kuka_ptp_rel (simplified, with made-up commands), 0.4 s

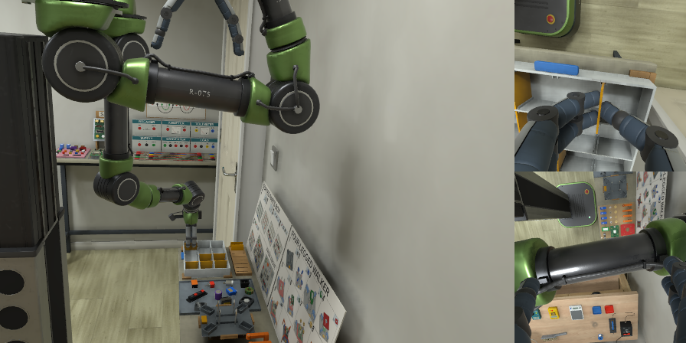R joints -4 76 129 -3 115 2, 274 -202 1619, 0 0 -100, 100 0 0, 126, tips 0 -75 146, 12 74 147, -12 74 147. L joints 45 -9 87 -29 -55 -121, 303 485 855, 2 -9 -100, -2 100 -9, 0, tips 0 6 144, 12 -6 146, -12 -7 146. Torso joints 829. Base. Camera 235 -981 1625, 20 93 -30, 98 -18 8

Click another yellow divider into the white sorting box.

L: PTP_REL {A1 -0.14, A2 0.40, A3 -0.41, A4 0.10, A5 -0.54, A6 -0.17}
